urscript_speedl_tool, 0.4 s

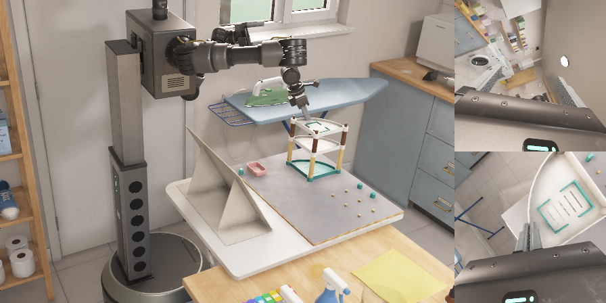R 373 877 1913, 44 90 3, 9 -1 -100, 3. L 189 612 2192, 95 -20 -22, -28 -84 -46, 110. Base. Camera 2010, 2 48 87, 100 -4 0

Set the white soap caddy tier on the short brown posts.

speedl(in_tool([0.000, 0.000, 0.003, 0.00, 0.00, 0.00]), a=5) # right
rq_move(221) # right
speedl(in_tool([0.000, 0.000, 0.000, 0.00, 0.00, 0.00]), a=5) # left
rq_move(0) # left
set_base([0.000, 0.000, 0.000])
